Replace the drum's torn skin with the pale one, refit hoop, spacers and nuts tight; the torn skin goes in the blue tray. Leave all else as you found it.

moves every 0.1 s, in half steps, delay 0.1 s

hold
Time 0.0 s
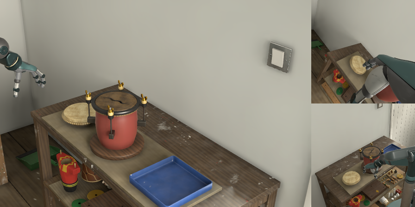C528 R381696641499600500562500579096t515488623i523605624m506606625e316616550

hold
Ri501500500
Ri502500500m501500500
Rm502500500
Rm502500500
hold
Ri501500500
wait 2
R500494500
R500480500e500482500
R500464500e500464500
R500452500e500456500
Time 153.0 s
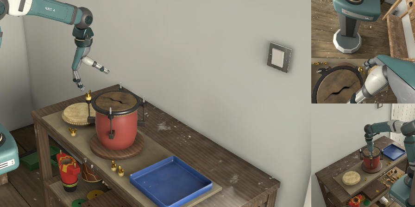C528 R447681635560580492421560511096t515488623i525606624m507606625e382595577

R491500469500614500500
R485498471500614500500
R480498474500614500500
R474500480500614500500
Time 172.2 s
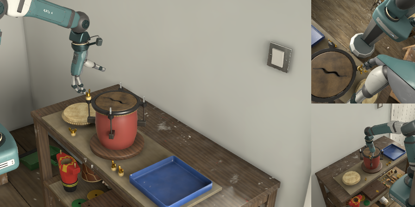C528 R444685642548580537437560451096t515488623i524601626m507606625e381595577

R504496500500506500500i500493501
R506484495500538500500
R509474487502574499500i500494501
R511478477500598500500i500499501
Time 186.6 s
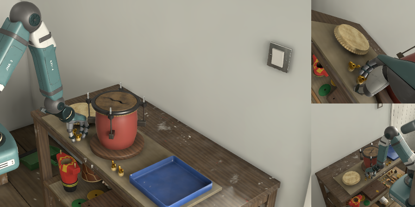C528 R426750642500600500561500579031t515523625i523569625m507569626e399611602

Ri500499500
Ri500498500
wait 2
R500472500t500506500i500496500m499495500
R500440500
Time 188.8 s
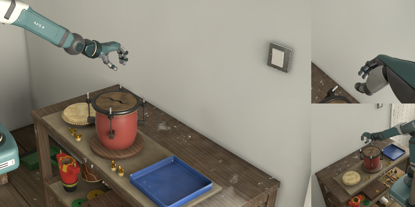C528 R470669651539586533566448555021t515529624i524565625m506565625e376593567

R505380461550506439500
R502394465545506443500
R502418474536504452500
R502442481525504465500
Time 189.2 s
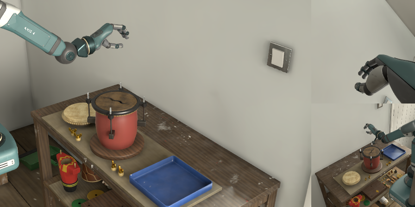C528 R473643644571546554537411528021t515529624i524565625m506565625e370592562

R501470488515502481500
hold
R502500499
hold
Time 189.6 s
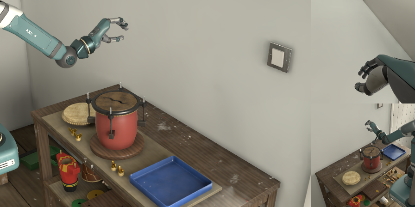C528 R473637642576533556527406519021t515529624i524565625m506565625e372592563

B499500500
B491500500
B478500500
B463500500
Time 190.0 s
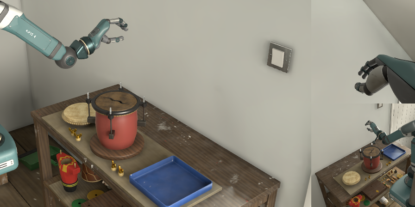C528 R472637641576533556527406519021t515529624i524565625m506565625e371592562

B451500500
R496498497 B444500500
B444500500
B449500500
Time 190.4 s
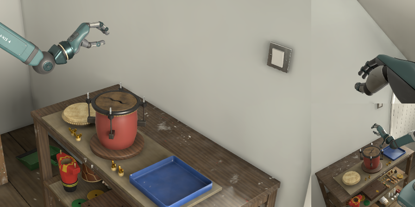C528 R454637627576533556526405519021t515529624i524565625m506565625e356592550

B458500500
B471500501
B487500501
hold
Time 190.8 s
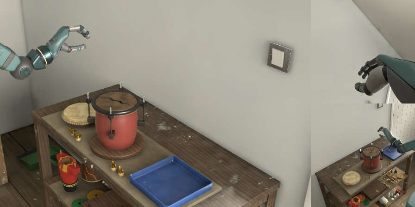C528 R441636617576532557526405519021t515529624i524565625m506565625e342592538

hold
hold
hold
hold
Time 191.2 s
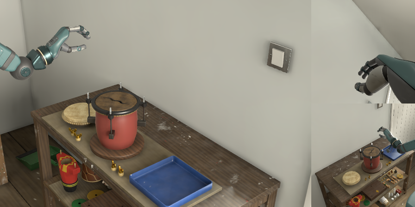C528 R442637617576533557526405519021t515529624i524565625m506565625e341592538

hold
hold
hold
R500504500
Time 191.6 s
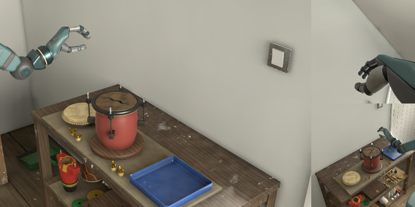C528 R442637617576533556526405519021t515529624i524565625m506565625e341592538

R500512500e500512500
R500522500e499524498
R500528500e499532498
R500536500e500536500
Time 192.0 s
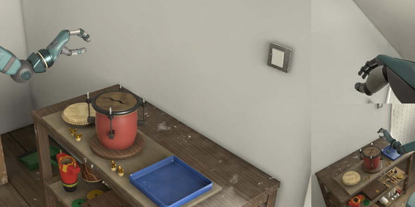C528 R442640617576533557526405519021t515529624i524565625m506565625e341595538

R500544500e504540503
R500552500e507542505
R500548500e504542503
R500544500e501542502
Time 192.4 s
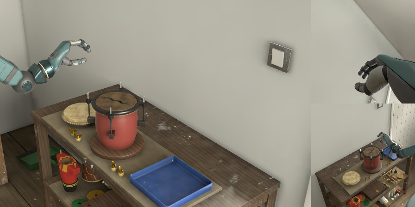C528 R442651617576533557526405519021t515529624i524565625m506565625e342603538

R500540500e500542500
R500542500e500542500
R502542499e500542500
R500540500e499542498
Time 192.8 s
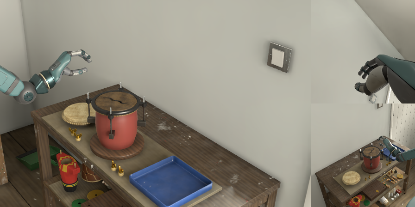C528 R442660617576533557526405519021t515529624i524565625m506565625e342612538

R500540500e499542498
R500540500e499542498
R500542500e500542500
R500544500e500542500
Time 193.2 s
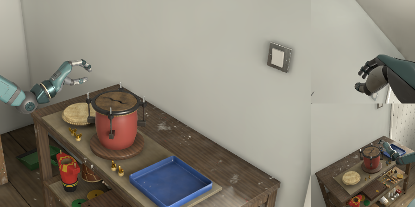C528 R442669617576533557526405519021t515529624i524565625m506565625e342621538

R500542500e499542498
R500540500e499542498
R500542500e500542500
R500544500e501542502
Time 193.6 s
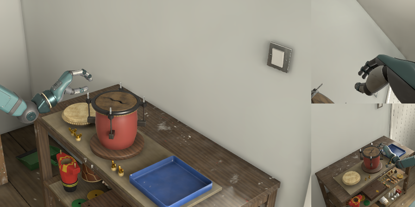C528 R442678617576533557526405519021t515529624i524565625m506565625e342631538

R500540500e499540498
R500538500e499540498
R500540500e500540500
R500540500e500540500
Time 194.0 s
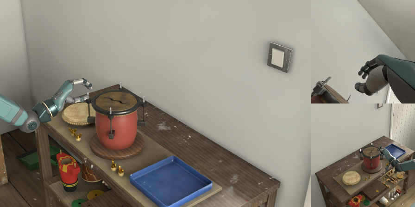C528 R442687617576533557526405519021t515529624i524565625m506565625e342640538

R500540500e500540500
R500540500e500540500
R502540499e499540498
R502538499e499542498
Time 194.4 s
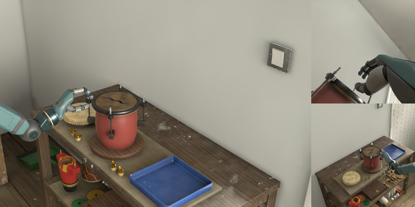C528 R442696617576533557526405519021t515529624i524565625m506565625e342648538

R500534500e495542496
R500528500e493540495
R499520498e495526496
R499510498e499512498
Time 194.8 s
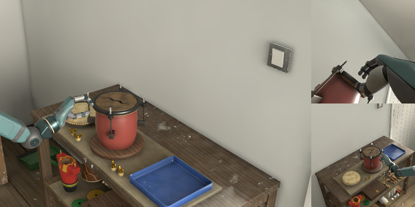C528 R442703617576533556526405519021t515529624i524565625m506565625e342657538

hold
hold
R503502501
R513502509
R523502515
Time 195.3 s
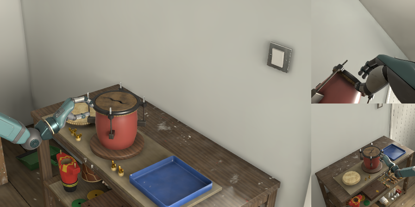C528 R442703617576533556526405519021t515529624i524565625m506565625e341659538

R524502517
R518500513
R511492508
R505486502
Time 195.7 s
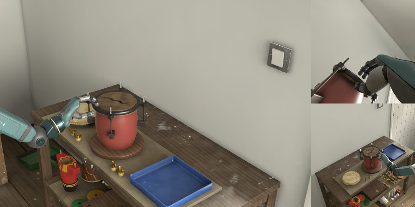C528 R447703620576533556527406519021t515529624i524565625m506565625e346659541

R500482500
R499482498
R499482498t500501500
R500482500
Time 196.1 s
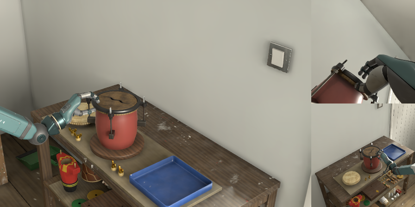C528 R447700621576533556527406519022t515528624i524565625m506565625e344659540

R500490500t501502500
hold
Rt501503500
hold
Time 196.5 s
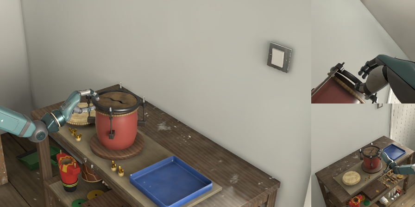C528 R447698621576533556527406519022t515528624i524565625m506565625e343659539

hold
R503504501503500496500t500503500
R503506501504500494500
R504510503505500493500
R504510503505500493500
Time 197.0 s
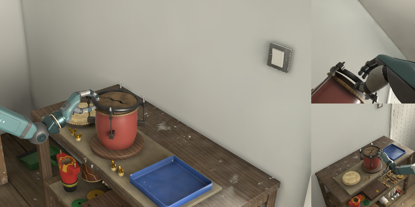C528 R448698621577529557524404517021t515529625i524565625m506565625e344659540

hold
hold
hold
Ri500496500m500496500
hold
